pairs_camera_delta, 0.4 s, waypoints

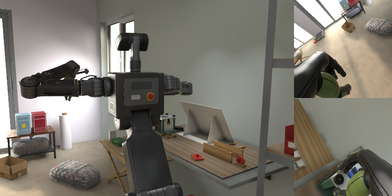R 71 132 2073, -2 99 14, 50 -11 86, 41, tips 14 17 124, 23 73 125, 6 72 125, -10 40 66, -22 39 60. L -494 3 1553, -1 99 14, 70 10 -70, 9, tips 15 -29 124, 15 -64 125, 7 -44 74, -10 -40 66, -22 -39 60. Base. Camera 571, 0 -99 -14

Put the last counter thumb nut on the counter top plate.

R: position x=+1 y=-22 z=-4 rotation rx=+0.0 ry=-0.1 rz=+0.0 grip=-4 thumb thumb_x=+2 thumb_y=+4 thumb_z=+0 index index_x=+1 index_y=-1 index_z=+0 middle middle_x=+0 middle_y=+1 middle_z=+0 ring ring_x=+0 ring_y=+0 ring_z=+0 little little_x=+0 little_y=+0 little_z=+0 | L: position x=+0 y=+0 z=-1 rotation rx=+0.1 ry=+0.0 rz=+0.1 grip=-1 thumb thumb_x=+0 thumb_y=+0 thumb_z=+0 index index_x=+0 index_y=+0 index_z=+0 middle middle_x=+0 middle_y=+0 middle_z=+0 ring ring_x=+0 ring_y=+0 ring_z=+0 little little_x=+0 little_y=-1 little_z=-1 | base forward=+0 left=+0 turn_left=+0.0
